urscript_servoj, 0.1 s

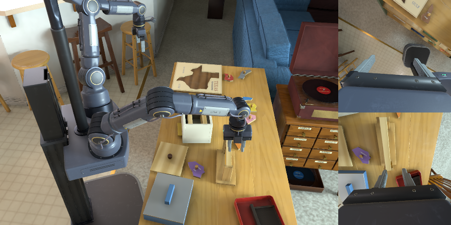R joints 22 40 13 64 -31 69 -70, 586 -396 206, 9 -3 -100, 91 -41 10, 42. L joints 22 9 -6 89 -17 74 -25, 381 460 295, 0 0 -100, 0 -100 0, 110. Torso joints 548. Base. Camera 49 -1127 1145, 23 72 -65, 95 -31 0
servoj([0.3788, 0.7047, 0.2266, 1.1107, -0.5327, 1.2012, -1.2241]) # right
rq_move(158) # right
servoj([0.3865, 0.1510, -0.1133, 1.5457, -0.3013, 1.2865, -0.4353]) # left
rq_move(0) # left
set_torso([0.548])
set_base([0.000, 0.000, 0.0000])

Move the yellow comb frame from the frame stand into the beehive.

servoj([0.3164, 0.7577, 0.2204, 1.0670, -0.5145, 1.2857, -1.1525]) # right
servoj([0.3868, 0.1502, -0.1134, 1.5465, -0.3009, 1.2868, -0.4357]) # left
set_base([0.000, 0.000, -0.0001])
